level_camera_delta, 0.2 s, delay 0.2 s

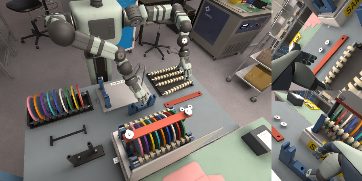R 89 623 456, 24 96 15, 52 0 -85, 36, tips 12 15 104, 20 64 105, 5 64 105, -8 34 55. L 340 611 648, 0 100 0, -41 0 91, 81, tips 13 10 103, 18 -89 104, 3 -89 105, -11 -90 102. Base. Camera 734, 7 77 63, 100 -9 0

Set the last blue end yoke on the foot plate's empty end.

R503505499499503499501t500500500i500499500m500501500r500500499 L499499500500500500500
